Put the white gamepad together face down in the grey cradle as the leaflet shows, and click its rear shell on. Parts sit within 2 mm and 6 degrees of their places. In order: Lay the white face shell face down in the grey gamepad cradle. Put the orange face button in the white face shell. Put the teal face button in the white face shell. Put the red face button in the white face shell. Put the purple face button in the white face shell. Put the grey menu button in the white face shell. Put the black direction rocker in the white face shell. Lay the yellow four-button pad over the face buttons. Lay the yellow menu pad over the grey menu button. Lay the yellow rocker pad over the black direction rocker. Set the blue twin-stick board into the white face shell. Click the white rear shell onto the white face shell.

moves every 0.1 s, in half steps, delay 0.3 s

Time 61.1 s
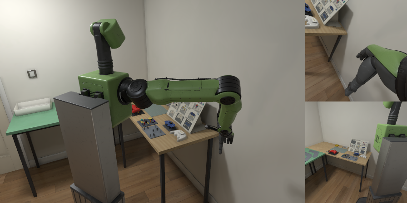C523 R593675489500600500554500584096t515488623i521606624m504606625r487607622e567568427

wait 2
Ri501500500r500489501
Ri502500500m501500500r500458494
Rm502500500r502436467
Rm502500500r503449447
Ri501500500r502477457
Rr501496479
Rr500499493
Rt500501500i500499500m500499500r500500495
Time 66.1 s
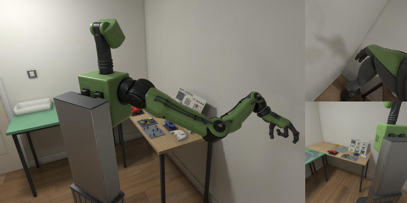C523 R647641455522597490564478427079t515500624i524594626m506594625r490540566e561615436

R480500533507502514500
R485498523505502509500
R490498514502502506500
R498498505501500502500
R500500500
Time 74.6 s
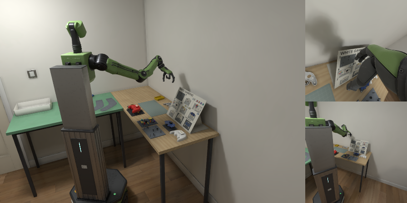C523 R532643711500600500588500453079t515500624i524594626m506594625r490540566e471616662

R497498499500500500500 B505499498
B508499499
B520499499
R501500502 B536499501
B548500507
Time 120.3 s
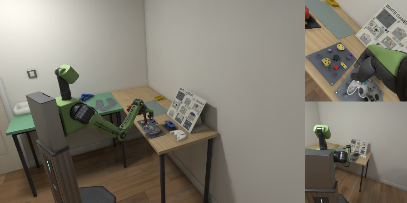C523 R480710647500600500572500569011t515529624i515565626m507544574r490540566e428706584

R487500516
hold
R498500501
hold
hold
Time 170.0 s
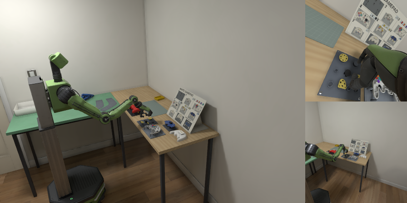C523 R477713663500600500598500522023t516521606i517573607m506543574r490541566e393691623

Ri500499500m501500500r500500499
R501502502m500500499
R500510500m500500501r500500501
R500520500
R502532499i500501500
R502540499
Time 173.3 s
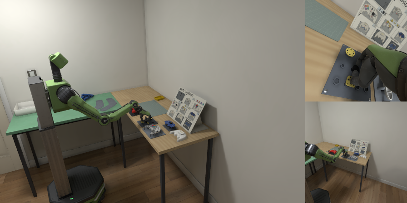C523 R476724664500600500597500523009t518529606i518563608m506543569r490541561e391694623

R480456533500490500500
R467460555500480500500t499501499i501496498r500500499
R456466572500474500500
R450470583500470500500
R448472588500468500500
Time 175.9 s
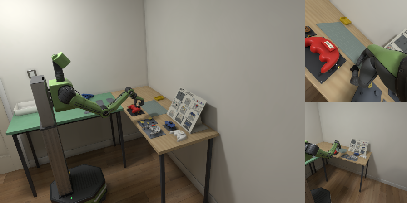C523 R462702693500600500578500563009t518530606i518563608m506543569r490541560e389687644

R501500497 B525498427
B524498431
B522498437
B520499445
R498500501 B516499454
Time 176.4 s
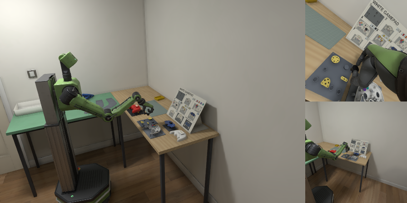C523 R485702651500600500592500540009t518530606i518563608m506543569r490541560e400687624

R499500503 B512499465
B508499478
B503500492
R501498502
hold
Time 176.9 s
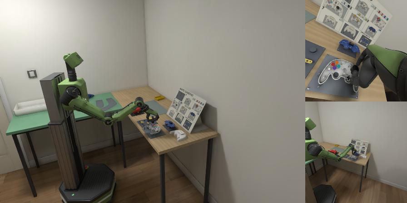C523 R493702618500600500598500521009t518530606i518563608m506543569r490541560e405687608

hold
hold
R500510500
R500520500
R499534498500502500500
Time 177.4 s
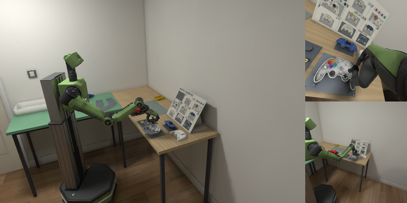C523 R494702616500600500598500520009t518530606i518563608m506543569r490541560e406686607

R500544496
R501546497501502497500
R500544500
R498532501500502500500
R500522500
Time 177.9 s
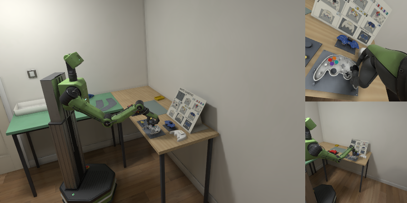C523 R494709615500600500598500519009t518530606i518563608m506543569r490541560e404689607

R500512500
hold
R500498500
hold
hold
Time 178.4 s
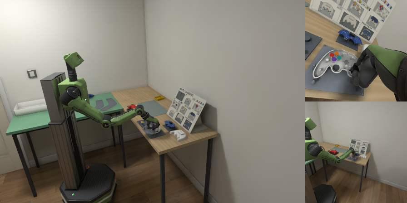C523 R494717615500600500598500517009t518530606i518563608m506543569r490541560e401692606

hold
R500500500502502499500
R498502501
R498506501
R501508502
R501510502
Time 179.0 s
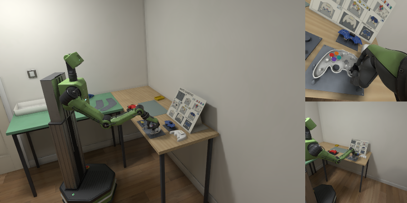C523 R494717615501600501599499517009t518530606i518563608m506543569r490541560e401692606

R500508500
R500508500
R500508500
R500508500
hold
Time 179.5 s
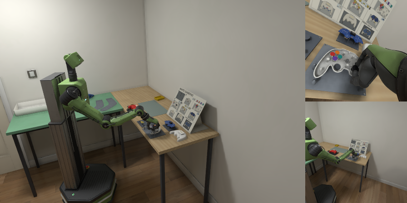C523 R494719616501600501599499517009t518530606i518563608m506543569r490541560e400693606

hold
hold
Rt499500500i500498499
Rt499500500i500499500
Rt500498500i500502500
Rt500497500i500503500
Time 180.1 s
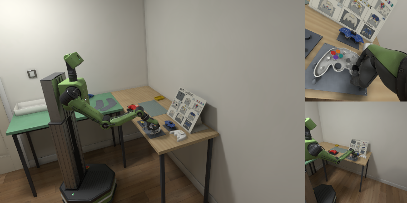C523 R494720616501600501599499517009t518529606i518563608m506543569r490541560e400693606

Rt500495501i500505500
Rt500497500i499505500m500500502r500499503
Rt500499500m500500504r500499504
Rm500500504r500499504
Rm500500503r500500503
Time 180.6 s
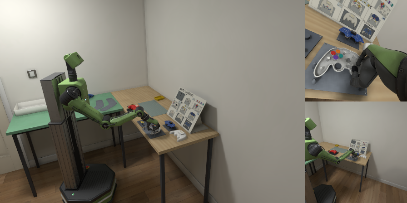C523 R494720616501600501599499517015t517525607i518567608m506543569r490541560e400693606

hold
Rm500500501
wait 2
R499490498t499493500i499508499
R499478492500502500500t498491500
R500476472500508500500
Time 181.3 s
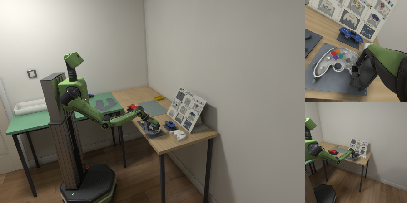C523 R494720616501600501599499517016t517525607i517569608m506543574r490540566e400693606

R501480451500514500500t500497500
R499484430500520500500
R499486413498526501500
R499488400499530503500
R499488396499532503500
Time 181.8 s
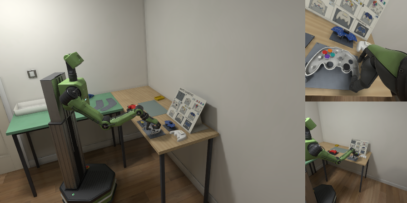C523 R494715608501600501600499509029t516517607i516577607m506543574r490540566e401692603

R499488400498530501500
R499488411498526501500
R498490426500522500500
R498494439500520500500
R498496456500514500500
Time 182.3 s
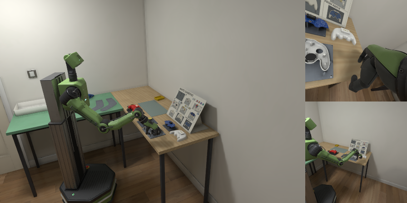C523 R493712581500600500598500481029t516517607i516577607m506543574r490540566e401691589

R500496470500508500500
R499498485
hold
hold
B499500503
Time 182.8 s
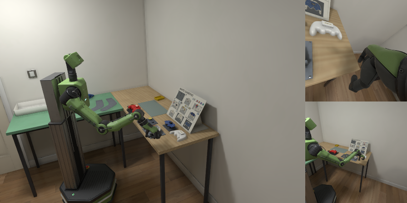C523 R493710569500600500595500468029t516517607i516577607m506543574r490540566e402689581

R500498500500500500500 B497500512
R500498500 B495500526
R501498502 B492500539
R501500504 B490500550
B488499560
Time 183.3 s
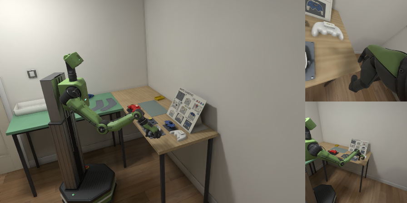C523 R494710572500600500595500470029t516517607i516577607m506543574r490540566e402689582

R499498503 B486499567
B485499571
B484499574
B484499574
B485499572
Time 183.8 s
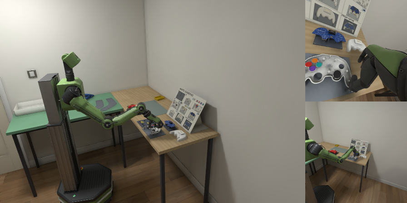C523 R498710611499600500600501492029t516517607i516577607m506543574r490540566e407689598

B486499568
B487499561
B489499551
B492499540
R502502499 B494499529
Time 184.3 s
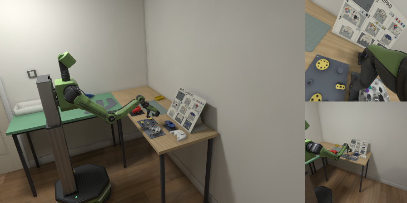C523 R491710658499600500598500519029t516517607i516577607m506543574r490540566e407689622

R502502499 B497500516
R501500497
hold
hold
R498500501
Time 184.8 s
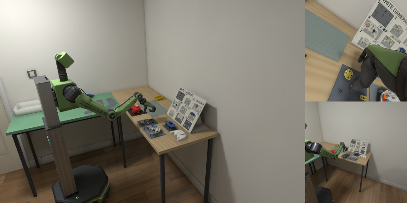C523 R485710677500600500595500530029t516517607i516577607m506543574r490540566e404689633

hold
hold
hold
R500508500
R500520500
R501532497
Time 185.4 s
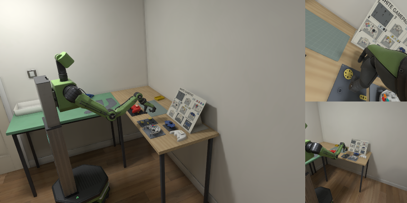C523 R485710677500600500595500530029t516517607i516577607m506543574r490540566e404689633

R501538497
R501542497
R500540500
R500532500
R500522500
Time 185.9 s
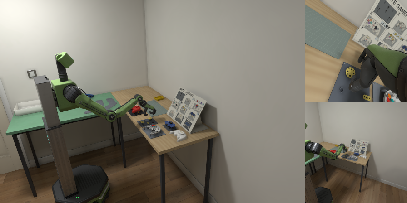C523 R485716676500600500595501530029t516517607i516577607m506543574r490540566e403691632

R498516501
R498512501
hold
hold
hold
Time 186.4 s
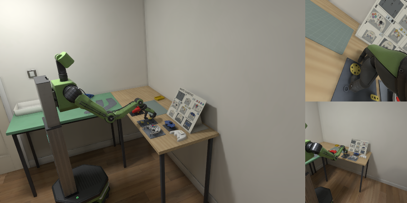C523 R485724676499600500595501530029t516517607i516577607m506543574r490540566e401693631

Rt500506499i500495500
hold
hold
Ri500495500
hold
Rt500499500i500495500
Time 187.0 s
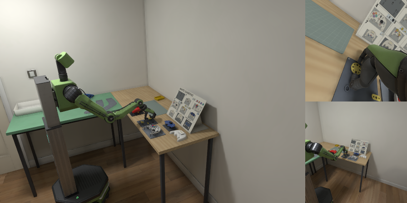C523 R485725676500600500595500530022t516522606i517573607m506543574r490540566e401693631

Rt500498500i500499500
Rm500500499r500500499
Rt500501500i500499500m500500498r500500498
Rm500500497
Rr500501498
Rt500501500i500498499
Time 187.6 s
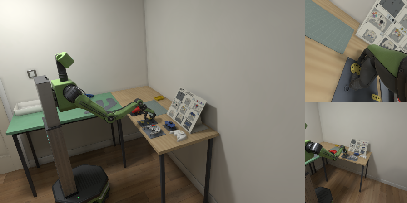C523 R485725676500600500595500530020t516521606i517569608m506543573r490540565e401693631

hold
R500494500t500501500
R500482500
R500468506499498498500t501501500i500499500
R497456516500496500500
R493454539500490500500m500500499
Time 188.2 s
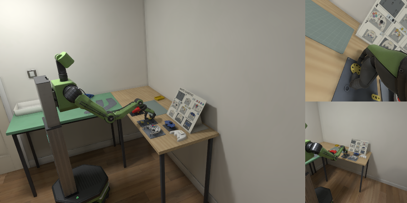C523 R485725676499600500595501530018t516522606i517567607m506543571r490541563e401693631

R489460566500480500500t500501499i500498500
R485468587500474500500
R484470600500472500500
R484472600500474500500
R484476594500476500500
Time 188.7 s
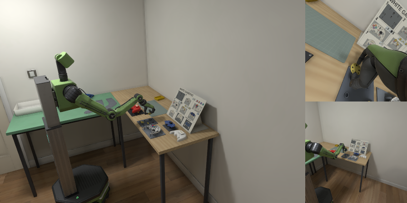C523 R484714685500600500592500538018t517523607i517568608m506543570r490541563e403689637

R483478581500480500500
R486482565502484499500
R491486550502490499500
R494492534500494500500
R497494520500496500500
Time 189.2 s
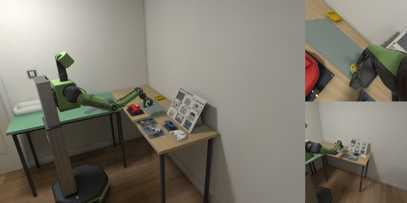C523 R480707710500600500581501559018t517523606i517568608m506543570r490541563e404676653

hold
hold
hold
B500500496
B499500485
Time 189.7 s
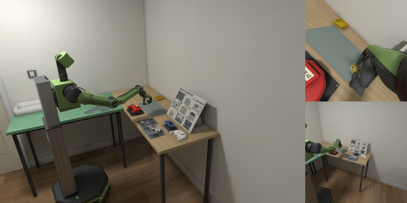C523 R479705718500600500577500564018t517523606i517568608m506543570r490541563e405671657

B498500469
R500500496 B497500455
B497500443
R499500498 B496500435
B496500430
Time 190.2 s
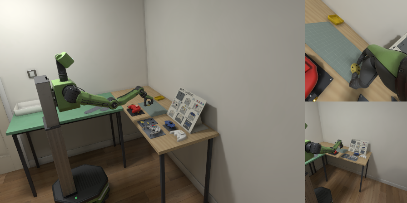C523 R483705707500600500581500559018t517523606i517568608m506543570r490541563e405671653

B496500431
R499498498 B496500434
R500500500 B496500442
B497500453
R499500503 B498500467
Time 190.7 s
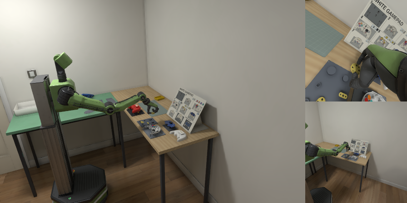C523 R493705659500600500593500536018t517523606i517568608m506543570r490541563e405671627

B499500482
R501500504
R501500504
hold
hold
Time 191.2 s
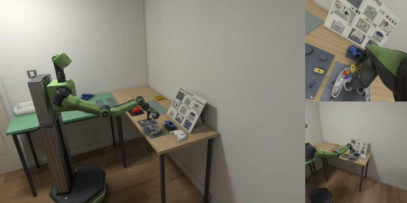C523 R493705634500600500597500524018t517523606i517568608m506543570r490541563e401671611

hold
R500508500
R499518498
R501530497497498499500
R501538497496496500500
R499542498497496499500
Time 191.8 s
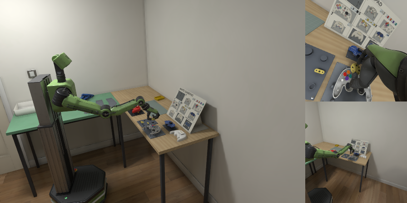C523 R494705634500600500597500524018t517523606i517568608m506543570r490541563e401671611

R499538498497498499500
R500528500
R500516500
R500508500
hold
